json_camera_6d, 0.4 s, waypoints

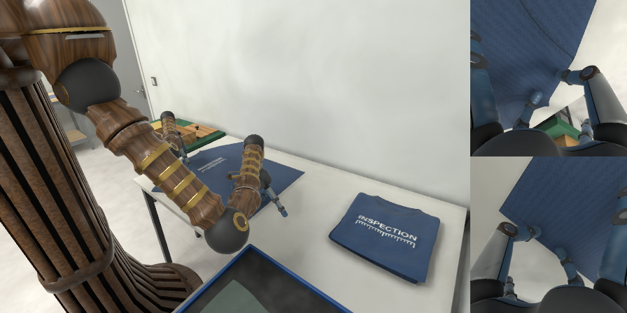R 95 204 1027, 8 88 46, 70 -38 60, 50, tips 0 -35 179, 146 0 158, 0 35 179, -146 0 158. L -352 36 1424, 8 88 46, -70 38 -61, 49, tips 0 35 179, 146 0 158, 0 -34 179, -143 0 160. Base. Camera 694, -8 -88 -47
{"right": {"position": [0.095, 0.204, 1.027], "rotation": [-0.707, -0.275, 0.651, 0.702, -0.378, 0.603], "gripper": 0.050, "thumb": [0.000, -0.035, 0.179], "index": [0.146, 0.000, 0.158], "middle": [0.000, 0.035, 0.179], "ring": [-0.146, 0.000, 0.158]}, "left": {"position": [-0.352, 0.036, 1.424], "rotation": [0.709, 0.273, -0.650, -0.700, 0.378, -0.605], "gripper": 0.049, "thumb": [0.000, 0.035, 0.179], "index": [0.146, 0.000, 0.158], "middle": [0.000, -0.034, 0.179], "ring": [-0.143, 0.000, 0.160]}, "base": [0.000, 0.000, 0.000]}

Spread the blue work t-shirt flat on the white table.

{"right": {"position": [0.096, 0.211, 1.030], "rotation": [-0.715, -0.271, 0.644, 0.694, -0.390, 0.606], "gripper": 0.049, "thumb": [0.000, -0.036, 0.179], "index": [0.146, 0.000, 0.157], "middle": [0.000, 0.035, 0.179], "ring": [-0.146, 0.000, 0.157]}, "left": {"position": [-0.351, 0.044, 1.427], "rotation": [0.712, 0.276, -0.646, -0.697, 0.384, -0.605], "gripper": 0.050, "thumb": [0.000, 0.035, 0.179], "index": [0.145, 0.000, 0.159], "middle": [0.000, -0.035, 0.179], "ring": [-0.146, 0.000, 0.157]}, "base": [0.000, 0.000, 0.000]}
